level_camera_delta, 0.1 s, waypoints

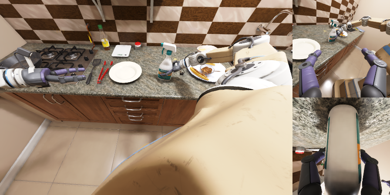R 125 495 602, -78 59 22, -28 -1 -96, 54, tips 0 -36 146, 0 35 147. L -252 252 297, 87 24 44, 50 -35 -79, 110, tips 0 63 146, 0 -63 147. Camera 553, 0 81 58, 100 0 0

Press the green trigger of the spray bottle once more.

R498501499500500500545t500476500i500524500 L500500500500500500501t500500500i500499500
